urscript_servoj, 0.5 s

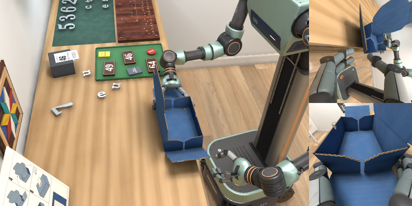R joints 9 -5 84 60 -80 7, 509 9 853, 18 89 -41, 98 -20 0, 126, tips 0 -84 140, 12 90 136, -12 87 138. L joints 2 53 76 114 -77 62, 488 394 916, 33 -80 -51, -27 -59 76, 30, tips 0 25 146, 12 -23 147, -12 -23 146. Torso joints 728. Base. Camera 937 1055 1957, -22 -69 -69, -95 31 0
servoj([0.1521, -0.0943, 1.4614, 1.0394, -1.3944, 0.1286]) # right
rq_move(0) # right
set_thumb([0.000, -0.084, 0.140]) # right
set_index([0.012, 0.090, 0.136]) # right
set_middle([-0.012, 0.087, 0.138]) # right
servoj([0.0358, 0.9328, 1.3309, 1.9895, -1.3427, 1.0746]) # left
rq_move(194) # left
set_thumb([0.000, 0.025, 0.146]) # left
set_index([0.012, -0.023, 0.147]) # left
set_middle([-0.012, -0.023, 0.146]) # left
set_torso([0.728])
set_base([0.000, 0.000, 0.0000])

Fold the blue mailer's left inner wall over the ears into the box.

servoj([0.1534, -0.0938, 1.4586, 1.0398, -1.3934, 0.1283]) # right
set_thumb([0.000, -0.084, 0.139]) # right
set_index([0.012, 0.090, 0.135]) # right
set_middle([-0.012, 0.086, 0.139]) # right
servoj([0.0074, 0.7811, 1.2027, 2.0515, -1.2482, 1.4910]) # left
set_thumb([0.000, 0.024, 0.146]) # left
set_base([0.000, 0.000, 0.0001])
